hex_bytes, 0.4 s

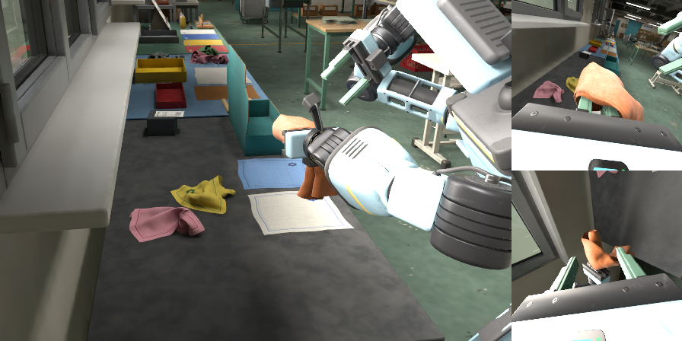R 181 280 1115, -70 64 -32, 59 77 25, 70. L 88 356 1028, -29 15 95, 96 0 29, 14. Base. Camera 710, 1 40 92, 100 -2 0

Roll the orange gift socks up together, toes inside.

8008008008008008005C47FC8008027F87FF77ADFA800800800
